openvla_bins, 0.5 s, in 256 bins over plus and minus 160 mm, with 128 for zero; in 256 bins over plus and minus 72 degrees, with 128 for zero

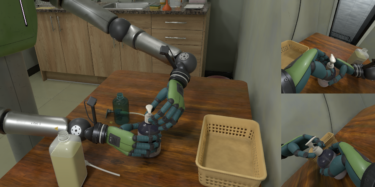R 33 122 769, 85 -8 53, 51 38 -77, 61, tips 18 7 124, 22 82 126, 5 83 126, -12 85 121, -27 82 109. L 32 70 742, -71 70 11, -28 -42 86, 21, tips 18 -28 125, 21 -65 125, 4 -63 124, -13 -85 121, -26 -85 110. Camera 1293, -4 -89 -46

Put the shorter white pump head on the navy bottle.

128 128 128 128 128 128 122 128 128 128 128 128 128 128 128 128 128 128 128 128 128 128 128 127 128 128 134 131 17 128 128 128 128 128 128 128 128 128 128 128 128 128 128 128
